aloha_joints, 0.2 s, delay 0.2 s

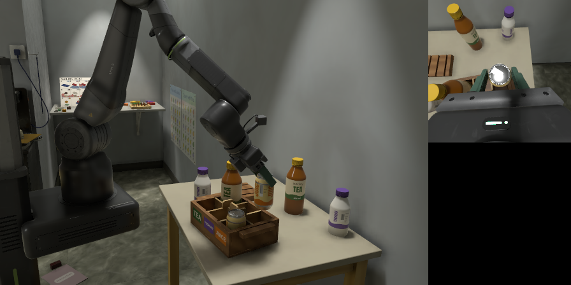R joints 47 33 98 57 26 97, 445 -344 193, 63 -13 -76, -20 -98 1, 52. Torso joints 468. Base. Camera -189 -984 525, 56 79 -25, 82 -58 2
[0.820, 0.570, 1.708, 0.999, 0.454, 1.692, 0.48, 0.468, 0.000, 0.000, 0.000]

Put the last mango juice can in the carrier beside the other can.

[0.840, 0.593, 1.745, 1.106, 0.440, 1.557, 0.42, 0.468, 0.000, 0.000, 0.000]
